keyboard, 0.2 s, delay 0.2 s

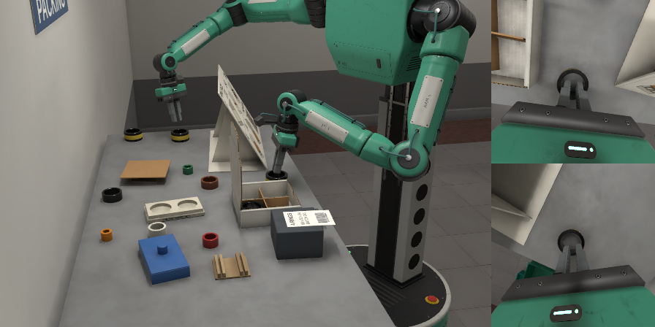R -268 608 1946, 16 98 -15, -71 0 -70, 12. L 84 640 1525, -21 98 -3, -15 0 99, 12. Base. Camera 1494, -1 38 93, 100 2 0

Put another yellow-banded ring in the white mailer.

L> f7
